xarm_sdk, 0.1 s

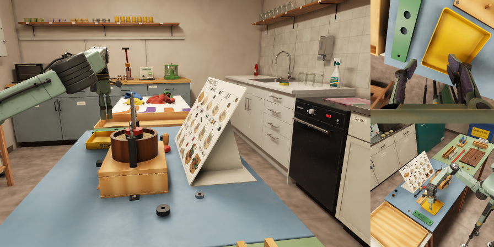R 495 425 112, -1 -1 -100, 53 -85 0, 70. Base. Camera 882 -630 337, -4 97 -25, 100 3 -1
arm.set_servo_cartesian([494.5, 425.0, 112.2, 179.9, 0.4, 32.2])
arm.set_gripper_position(497)
base.move(0.0, 0.0, 0.0)

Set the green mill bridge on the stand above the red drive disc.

arm.set_servo_cartesian([498.6, 485.2, 89.1, 180.3, 0.0, 18.4])
base.move(-0.1, 0.2, 0.0)
